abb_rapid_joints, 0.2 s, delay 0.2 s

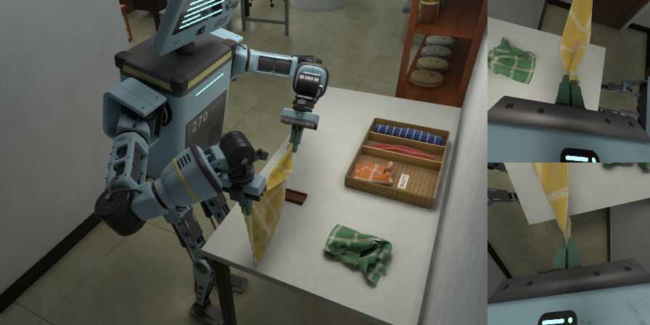R joints 81 62 -53 113 91 -106 -41, 411 -320 1087, 0 10 -100, 100 1 0, 2. L joints 87 31 -69 111 90 -70 -15, 417 -7 1084, 1 -61 -79, -100 0 -1, 2. Torso joints 496. Base. Camera 809 -987 1825, -41 69 -60, 88 46 -7
T_ROB_R: MoveAbsJ [80.9,61.7,-52.7,113.4,91.2,-106.2,-41.5], vmax, fine, tool0;
T_ROB_R: g_MoveTo 1.8;
T_ROB_L: MoveAbsJ [87.0,31.1,-69.2,110.5,90.3,-69.5,-14.8], vmax, fine, tool0;
T_ROB_L: g_MoveTo 1.7;
Set_torso [496.3];
Set_base [0.0,0.0,0.0];

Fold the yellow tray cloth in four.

T_ROB_R: MoveAbsJ [80.3,62.1,-52.8,113.3,90.9,-105.7,-41.9], vmax, fine, tool0;
T_ROB_R: g_MoveTo 0.1;
T_ROB_L: MoveAbsJ [86.4,31.0,-69.6,110.4,89.6,-69.1,-15.0], vmax, fine, tool0;
T_ROB_L: g_MoveTo 0.0;
Set_base [0.0,0.2,0.0];
